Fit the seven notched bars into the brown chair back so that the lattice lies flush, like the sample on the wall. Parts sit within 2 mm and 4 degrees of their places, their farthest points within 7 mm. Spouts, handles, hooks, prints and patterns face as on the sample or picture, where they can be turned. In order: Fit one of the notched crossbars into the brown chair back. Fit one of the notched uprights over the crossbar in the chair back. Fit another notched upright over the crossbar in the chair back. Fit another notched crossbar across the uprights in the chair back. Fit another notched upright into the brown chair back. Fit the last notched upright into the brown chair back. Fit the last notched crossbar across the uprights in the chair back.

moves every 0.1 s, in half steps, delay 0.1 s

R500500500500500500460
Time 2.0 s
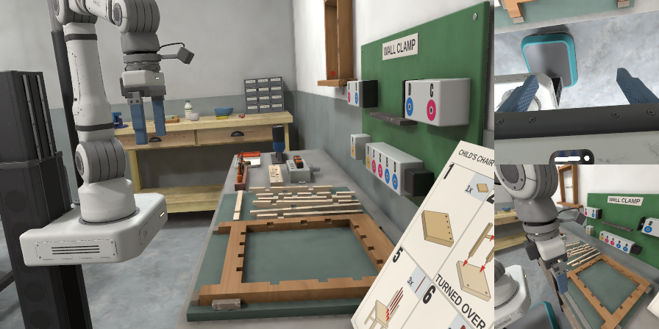C512 R449524440500600501494501400110e393442510

R505502507500500500460
R513508516500500500460
R529518535500500500460
R545528552500500500460
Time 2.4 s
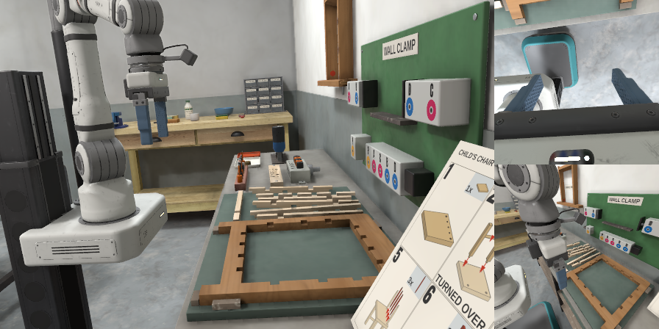C512 R451525442500600501494501400092e392442510

R561536570500502500460
R569544582500502500460
R575548589500502498462
R577548591502502498500
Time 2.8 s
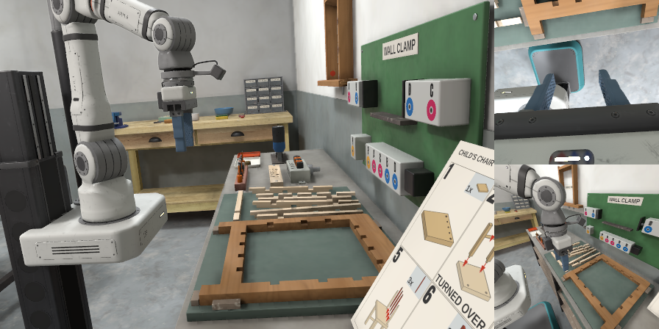C512 R464533458499600500493500400056e393442509

R577546591502504498500
R577548589
R577548591502502500500
R577548591502502500500
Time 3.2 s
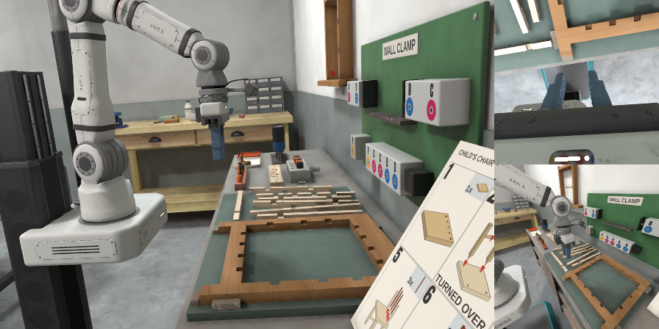C512 R480543476500600500491500400031e401443505

R577548591502504500500
R577548591
R579548590502502498500
R579548588502502498500
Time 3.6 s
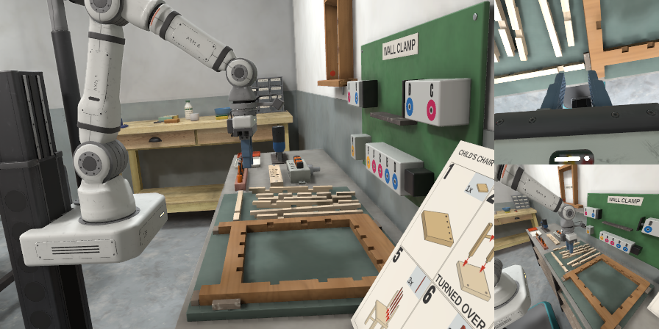C512 R496553495499600500489500401031e417445505

R577548589502504498500
R577548591
R577548591500504500500
R577548591
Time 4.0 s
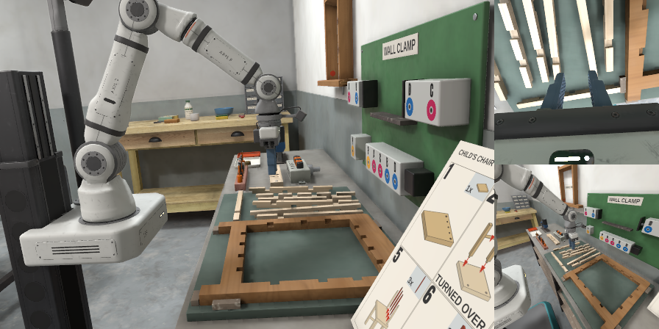C512 R513563514500600500487500401031e434451510

R577548589502502500500
R574546585502502498500
R566542575
R555534562
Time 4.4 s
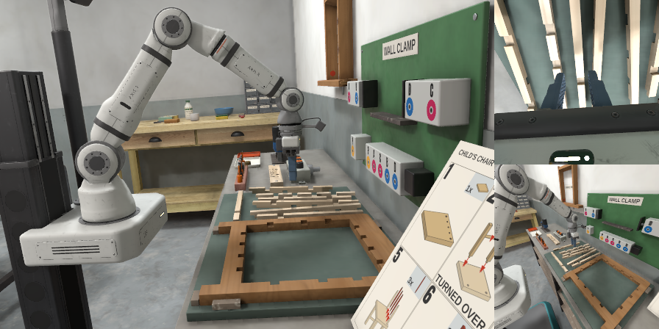C512 R528573532499600500485500401031e451461518

R542524547
R526516529502502500500
R513510516
hold
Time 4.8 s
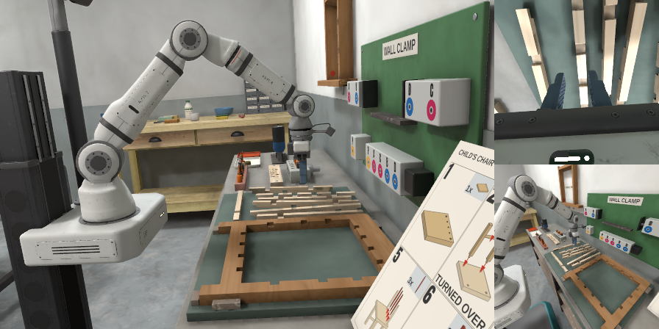C512 R536578541499600500484500401031e460468524

hold
hold
hold
R500502498
R498512492
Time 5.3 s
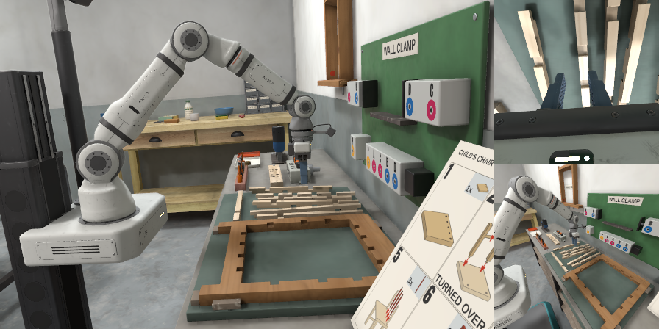C512 R536578541500600501484500401031e461469524

R495526485
R495540485
R496548491498500500500
R499542496
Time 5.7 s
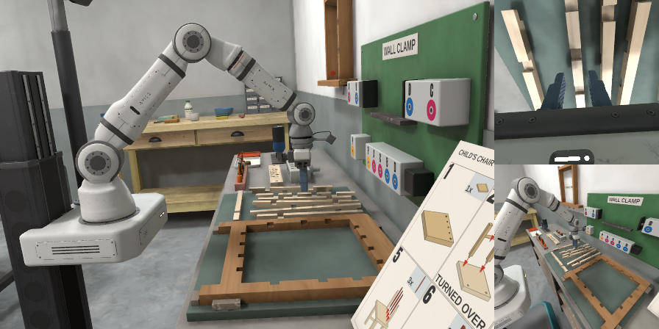C512 R535585539500600500484500401031e462470523

R500530500
hold
R498504500
hold
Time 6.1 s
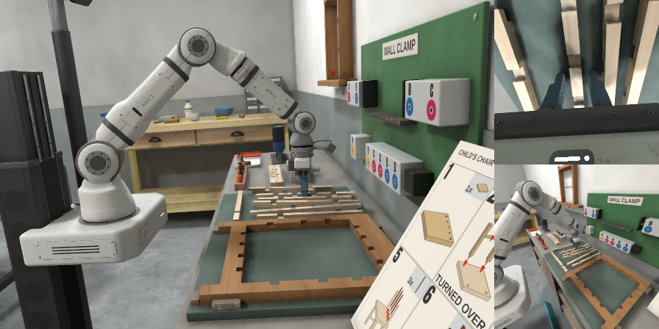C512 R535590539499600500484500401031e465473524

R500500500500500500468
hold
hold
hold
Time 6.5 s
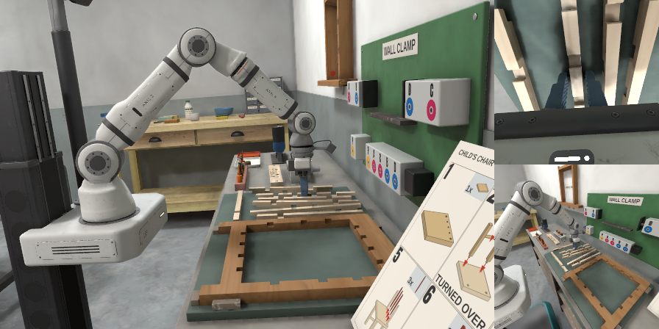C512 R535590539499600500484500401020e465473524

hold
hold
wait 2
R500484500
R499464496
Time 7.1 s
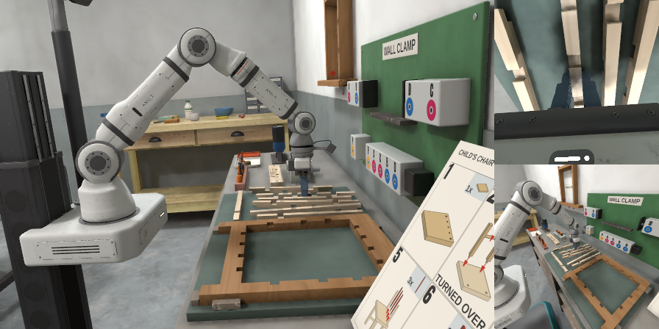C512 R535590539499600500484499401014e465473524

R498438480500502500500
R496426458500508500500
R492442420500526500500
R490470386500544500500
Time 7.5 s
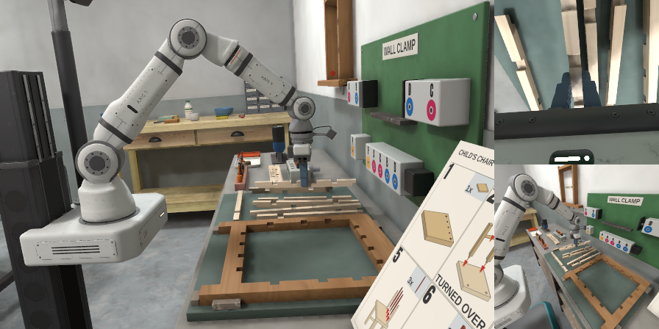C512 R535577532500600500479500402014e460468521

R488490368500556500500
R488496368500562500500
R488500368500566500500
R488500366498566500500
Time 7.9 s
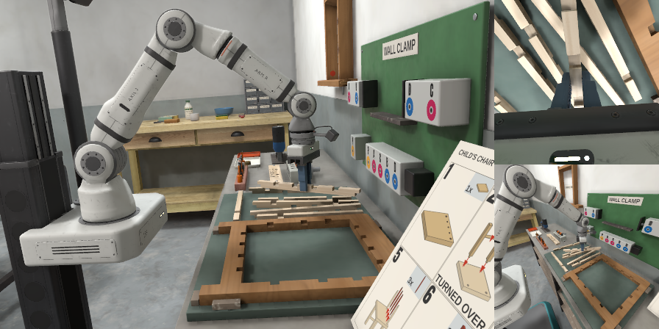C512 R532575505500600501441500419014e456464509

R488500366498564500500
R488498368500564500500
R488500368500564500500
R488500368498562500500
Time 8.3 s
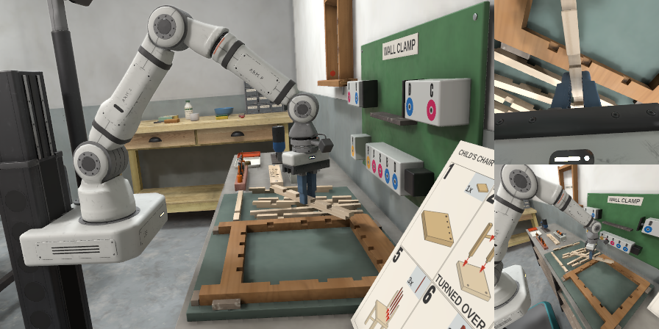C512 R529575477500600501410500456014e455464496

R489500372498558500500
R490500378498552500500
R489506394498534500500
R492512418500518500500
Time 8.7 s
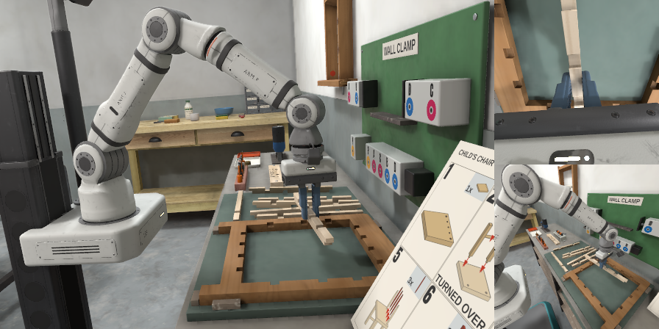C512 R527575450499600501400499495014e455467483

R496518450
R498522478
R499516494
R500508500
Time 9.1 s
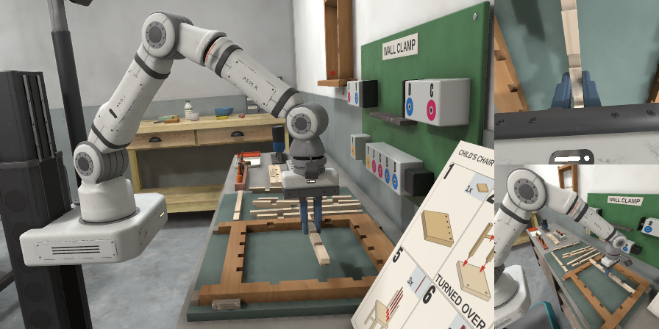C512 R526579441499600501400499500014e457470477

R500504500
hold
hold
hold
R500506500500504500500
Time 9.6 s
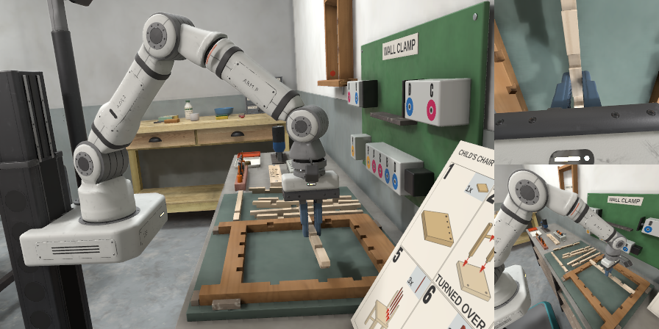C512 R526580441499600501400499499014e457471477

R500512498500506500500
R498516498
R498514498
R500514500
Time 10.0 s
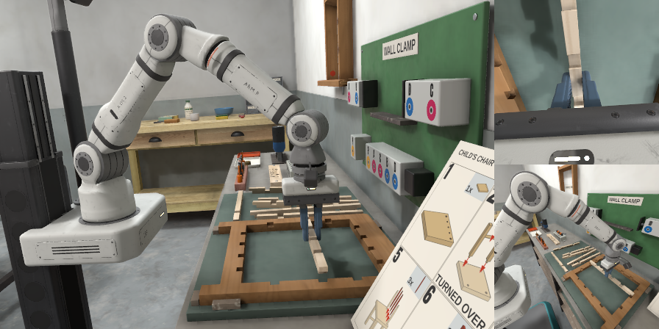C512 R526583441499600501400499502014e458472476

R500516500
R500516500
R500516500
R500516500
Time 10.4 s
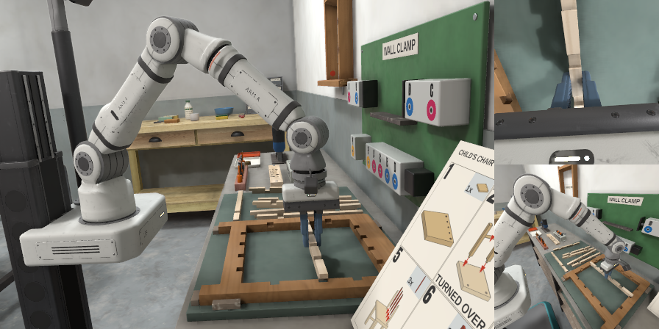C512 R526586441499600501400499502014e459473475

R500518500
R500518500
R500522500500500500500
hold
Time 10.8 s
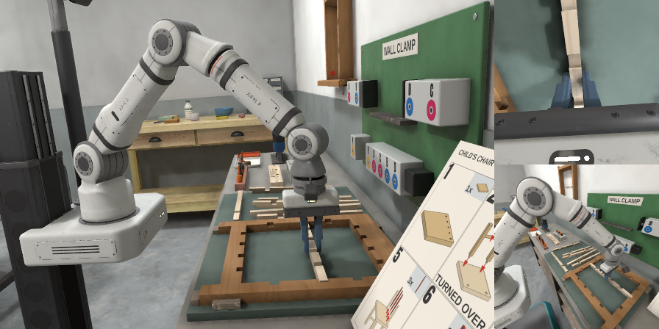C512 R526590441500600501400499502014e460475475

R500510500
hold
hold
R500506500
R500504500500500500510
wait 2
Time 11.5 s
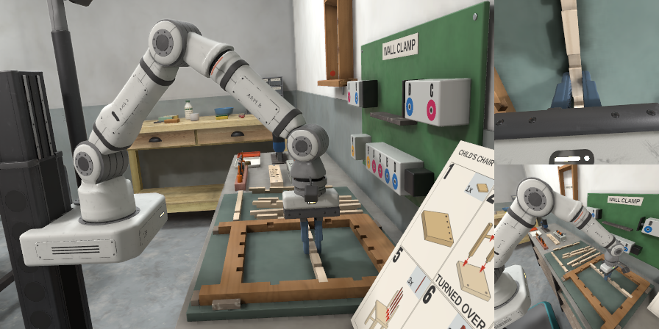C512 R526590441500600501400499502016e461475475

R500498500
R500496500
R500486500
R500470502
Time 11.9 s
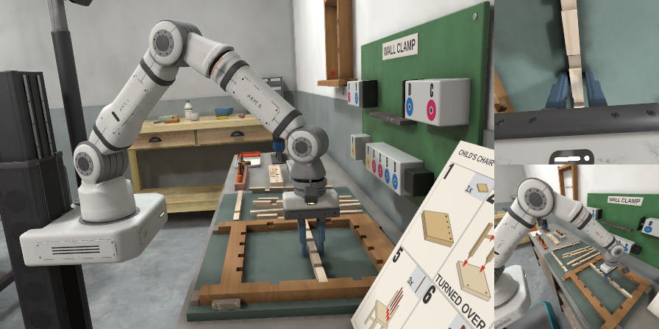C512 R526590441500600501400500502024e461475475

R500446510500496500500
R502430528500490500500
R502438563500474500500
R505458597500456500500
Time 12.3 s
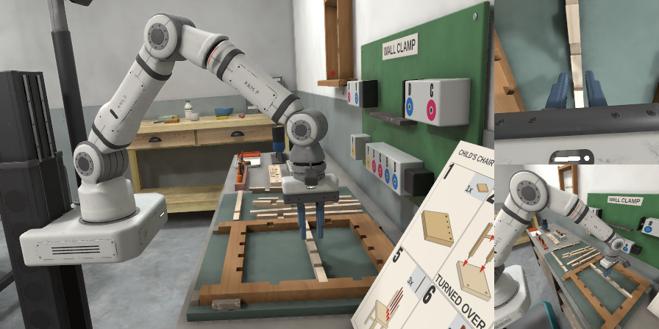C512 R526580443500600501400500499024e457470478

R507480617500444500500
R508496621500438500500
R508502621500436500500
R508504623500436502500
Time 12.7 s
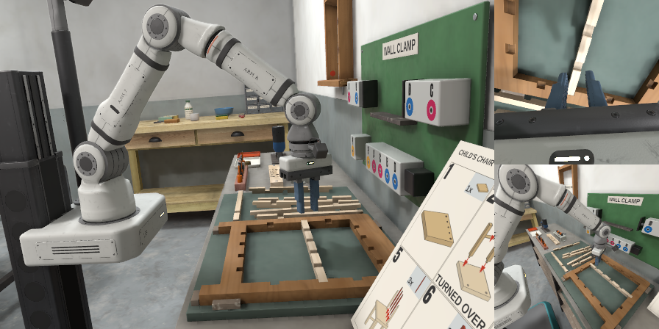C512 R527575466500600500408500462024e454464490

R508502623500436502500
R508502623502438500500
R506504621502438500500
R505504619500438500500
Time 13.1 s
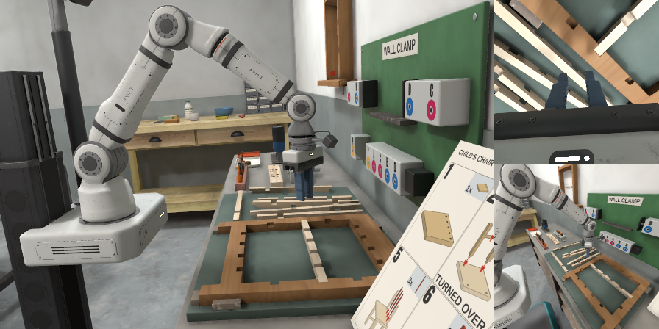C512 R529575492499600500435499424024e455463501

R506504615500442500500
R506502605502448500500
R505502587502462502500
R504502571502476500500
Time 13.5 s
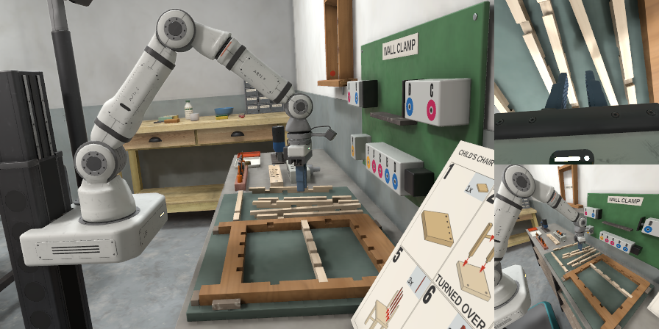C512 R531576516499600500473499404024e456463512

R504502550500488500500
R502500532500496500500
R501500514
hold
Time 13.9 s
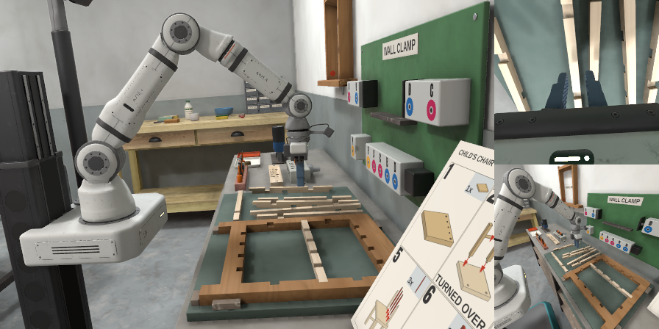C512 R532576528499600499484499401024e457465518

hold
hold
R500516500
R500534500
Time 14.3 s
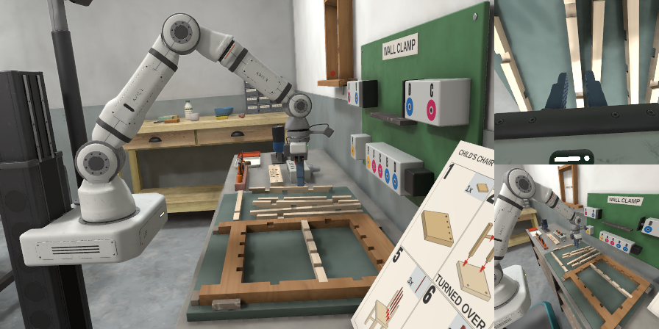C512 R532577528499600500484500401024e457465518

R500550500
R498552500500498500500
R498544500
R500530500
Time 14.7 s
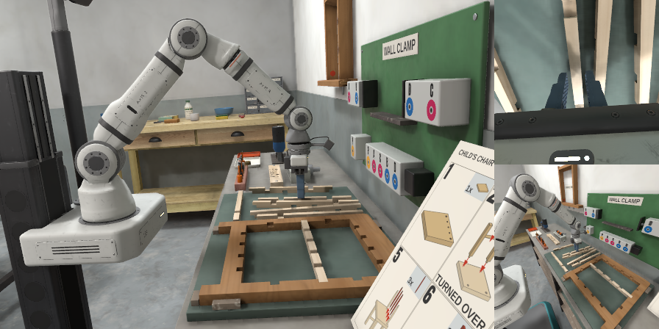C512 R532587528499600500485500401024e461468518

R500514500
hold
hold
R500500500500500500476
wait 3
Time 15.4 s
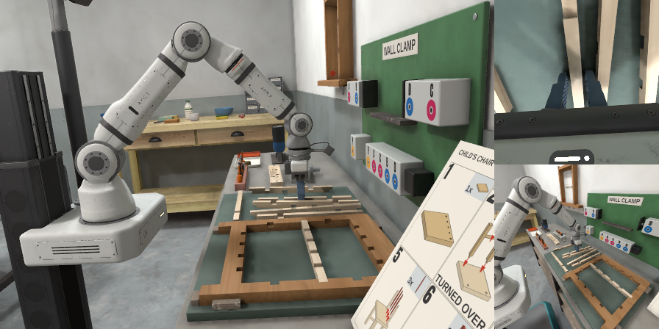C512 R532590528499600500485500401024e463470519

hold
hold
hold
hold
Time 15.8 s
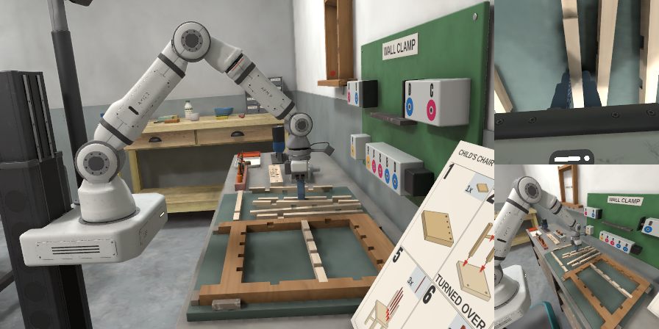C512 R532590528499600500485500401014e463470519

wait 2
R500484500
R499466496
R499440484
R495428462
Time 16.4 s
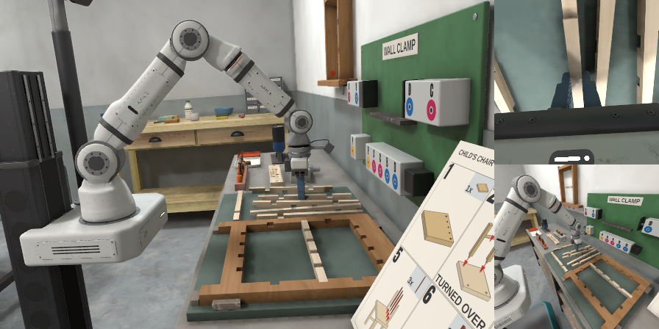C512 R532586528499600500485500401014e461469518

R490442427500498500500
R485468393500496500500
R483488375500494500500
R483496371500494500500
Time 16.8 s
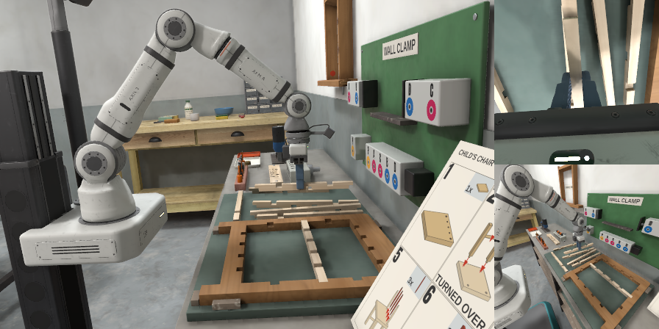C512 R530575514500600500486500401014e454462511

R483500371500494500500
R483500371498494500500
R483500371498494500500
R483500373498494500500
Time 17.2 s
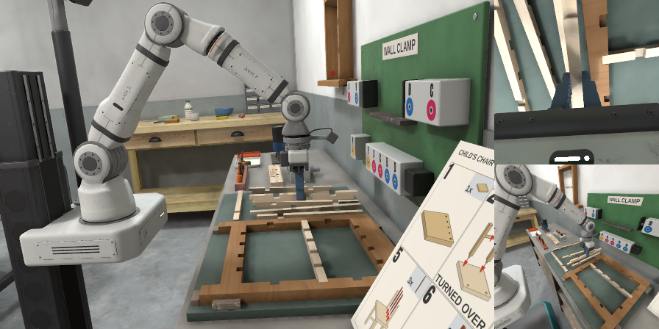C512 R526575486500600501491501400014e452461499

R483500375
R483500381500496500500
R486506399500496500500
R488514421
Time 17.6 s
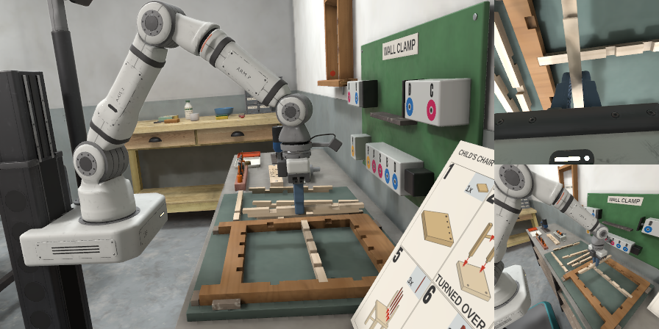C512 R522575460500600501494501400014e451463487

R495518452
R496520478
R499516494
R500510500
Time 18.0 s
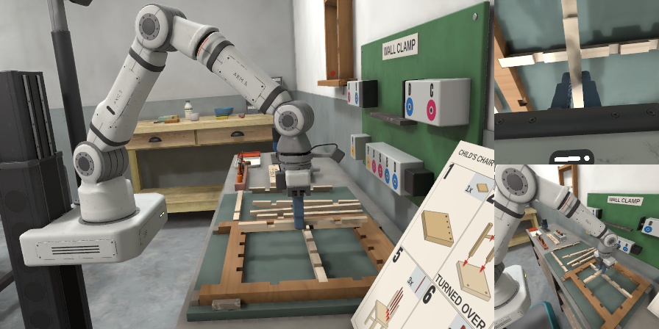C512 R520578448499600501495501400014e453466481

R500504502
hold
hold
hold
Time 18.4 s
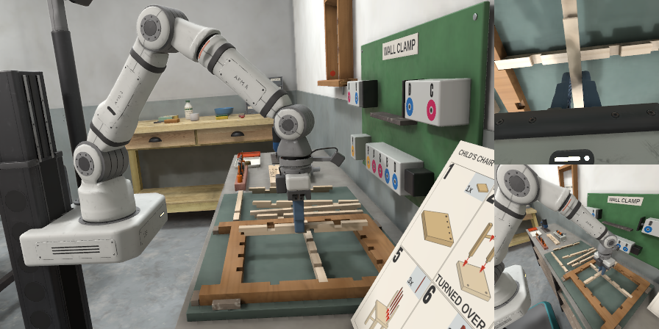C512 R520580448500600501495501400014e453466481

R500506500500496500500
R500512500500494500500
R500516500
R500516500
R500516500
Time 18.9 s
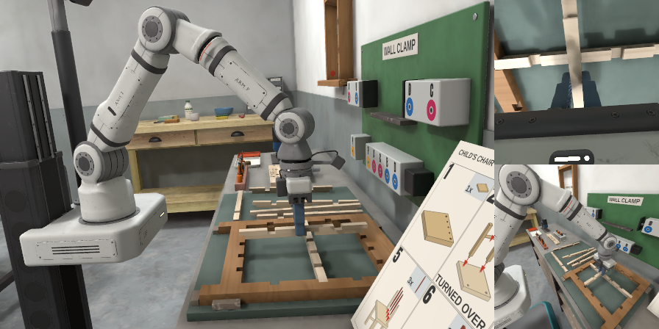C512 R520582448499600501498501400014e454467480

R498516500
R498514500
R500514500
R500518500
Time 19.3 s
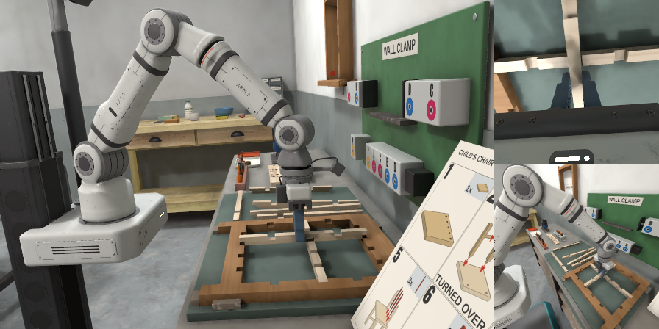C512 R520585448500600501498501400014e455468480

R500526500
R500532498
R500536498
R500534500
